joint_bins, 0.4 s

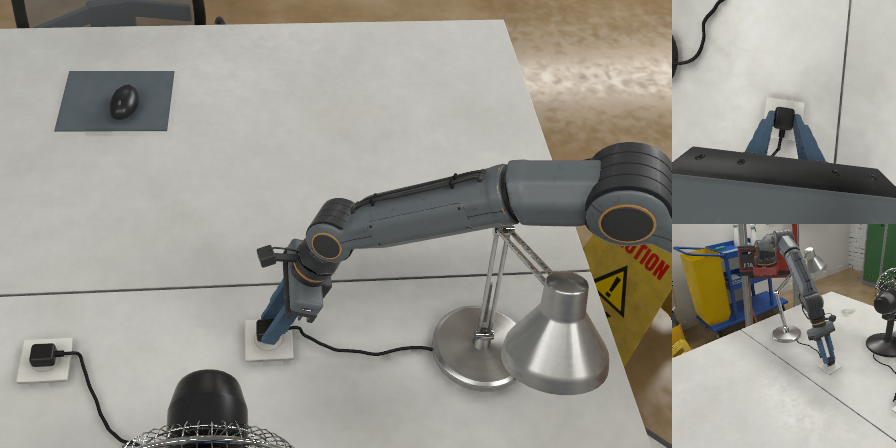R joints -26 67 57 12 36 -28, 817 408 46, 28 27 -92, 71 -71 0, 35. Torso joints 636. Camera 240 977 1261, 40 -51 -76, -76 -65 4

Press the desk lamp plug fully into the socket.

128 130 127 128 127 128 51 128
